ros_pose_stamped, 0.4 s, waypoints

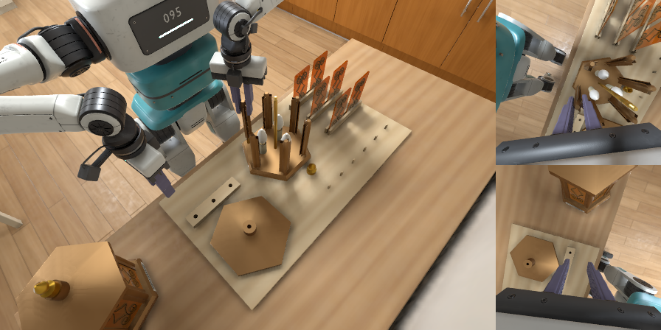R 372 -260 213, 0 0 -100, -98 -18 0, 44. L 322 47 200, 0 0 -100, 84 54 0, 20. Base. Camera 763 -265 781, -43 29 -85, 66 75 -8
right_pose: {position: {x: 0.3723, y: -0.2602, z: 0.2134}, orientation: {x: 0.769, y: -0.639, z: 0.000, w: 0.001}}
right_gripper: {position: 0.0437}
left_pose: {position: {x: 0.3222, y: 0.0467, z: 0.2002}, orientation: {x: 0.479, y: 0.878, z: 0.001, w: 0.000}}
left_gripper: {position: 0.0196}
base: {forward: 0.0000, left: 0.0000, turn_left: 0.000}

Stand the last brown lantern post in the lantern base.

right_pose: {position: {x: 0.3723, y: -0.2602, z: 0.2134}, orientation: {x: 0.769, y: -0.639, z: 0.001, w: 0.001}}
left_pose: {position: {x: 0.3224, y: 0.0465, z: 0.1901}, orientation: {x: 0.478, y: 0.878, z: 0.001, w: 0.000}}
left_gripper: {position: 0.0097}
base: {forward: -0.0002, left: 0.0001, turn_left: 0.000}
